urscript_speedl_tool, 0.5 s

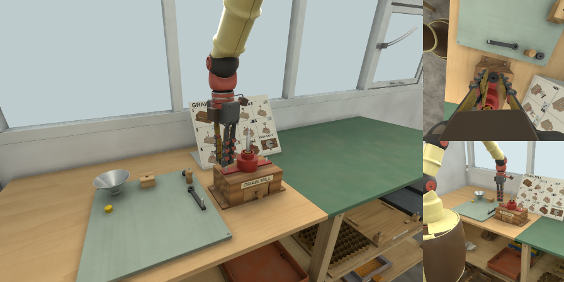R 31 287 557, 0 100 -1, -63 1 78, 27. Base. Camera 428, -1 38 92, 100 2 0

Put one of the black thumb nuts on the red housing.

speedl(in_tool([0.000, -0.001, 0.002, 0.00, 0.00, 0.00]), a=5)
rq_move(255)
set_base([0.000, 0.000, 0.000])
